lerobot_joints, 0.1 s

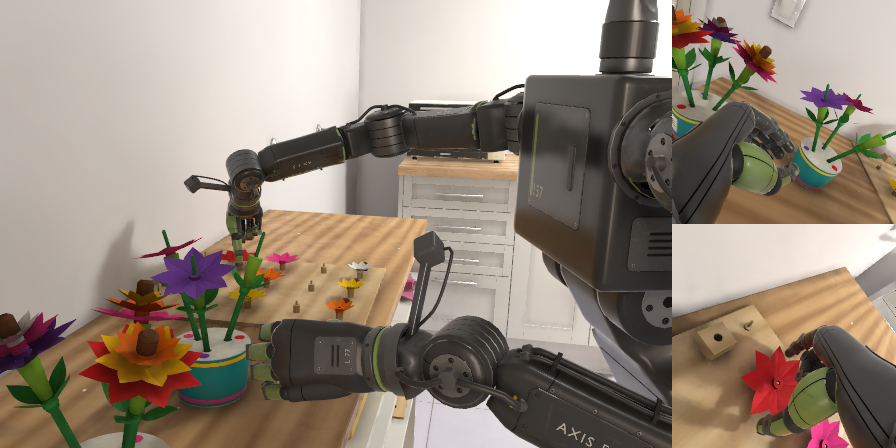R joints 80 53 -95 63 -127 80 -80, 554 -534 37, -1 1 -100, 13 -99 -1, 56, tips 15 -2 125, 15 95 126, 6 44 74, -10 40 66, -22 39 60. L joints -4 45 -12 127 43 -28 69, 448 140 130, 30 -87 -40, -95 -25 -16, 11, tips 15 -34 124, 21 -60 125, 4 -60 125, -12 -60 122, -28 -62 109. Torso joints 466. Base. Camera 442 786 419, -7 -97 -23, -100 7 1
{"right_j1.pos": 79.8, "right_j2.pos": 53.3, "right_j3.pos": -94.8, "right_j4.pos": 63.1, "right_j5.pos": -126.9, "right_j6.pos": 80.3, "right_j7.pos": -79.7, "right_grip.pos": 58, "right_thumb_x.pos": 15.0, "right_thumb_y.pos": -1.6, "right_thumb_z.pos": 124.8, "right_index_x.pos": 14.8, "right_index_y.pos": 95.2, "right_index_z.pos": 125.6, "right_middle_x.pos": 6.2, "right_middle_y.pos": 43.6, "right_middle_z.pos": 73.8, "right_ring_x.pos": -9.5, "right_ring_y.pos": 39.8, "right_ring_z.pos": 66.4, "right_little_x.pos": -21.5, "right_little_y.pos": 39.1, "right_little_z.pos": 59.6, "left_j1.pos": -3.7, "left_j2.pos": 44.8, "left_j3.pos": -12.0, "left_j4.pos": 127.2, "left_j5.pos": 43.1, "left_j6.pos": -27.7, "left_j7.pos": 68.8, "left_grip.pos": 12, "left_thumb_x.pos": 14.7, "left_thumb_y.pos": -33.6, "left_thumb_z.pos": 124.3, "left_index_x.pos": 21.0, "left_index_y.pos": -59.5, "left_index_z.pos": 125.4, "left_middle_x.pos": 4.1, "left_middle_y.pos": -59.8, "left_middle_z.pos": 124.9, "left_ring_x.pos": -12.5, "left_ring_y.pos": -60.1, "left_ring_z.pos": 121.8, "left_little_x.pos": -27.8, "left_little_y.pos": -62.1, "left_little_z.pos": 109.3, "t1.pos": 466.4, "forward.pos": 0.0, "left.pos": 0.0, "turn_left.pos": 0.0}

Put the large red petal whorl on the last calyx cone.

{"right_j1.pos": 78.6, "right_j2.pos": 52.8, "right_j3.pos": -94.9, "right_j4.pos": 62.3, "right_j5.pos": -127.1, "right_j6.pos": 79.1, "right_j7.pos": -78.9, "right_grip.pos": 58, "right_thumb_x.pos": 14.5, "right_thumb_y.pos": -2.3, "right_thumb_z.pos": 124.6, "right_index_x.pos": 14.9, "right_index_y.pos": 94.8, "right_index_z.pos": 125.4, "right_middle_x.pos": 6.2, "right_middle_y.pos": 43.6, "right_middle_z.pos": 73.9, "right_ring_x.pos": -9.6, "right_ring_y.pos": 39.7, "right_ring_z.pos": 66.4, "right_little_x.pos": -21.4, "right_little_y.pos": 39.1, "right_little_z.pos": 59.7, "left_j1.pos": -3.7, "left_j2.pos": 44.8, "left_j3.pos": -12.0, "left_j4.pos": 127.2, "left_j5.pos": 43.1, "left_j6.pos": -27.7, "left_j7.pos": 68.8, "left_grip.pos": 11, "left_thumb_x.pos": 14.7, "left_thumb_y.pos": -33.7, "left_thumb_z.pos": 124.3, "left_index_x.pos": 21.0, "left_index_y.pos": -59.2, "left_index_z.pos": 125.7, "left_middle_x.pos": 4.1, "left_middle_y.pos": -59.9, "left_middle_z.pos": 124.9, "left_ring_x.pos": -12.5, "left_ring_y.pos": -60.1, "left_ring_z.pos": 121.8, "left_little_x.pos": -27.8, "left_little_y.pos": -62.1, "left_little_z.pos": 109.3, "t1.pos": 466.4, "forward.pos": -0.1, "left.pos": -0.1, "turn_left.pos": 0.0}
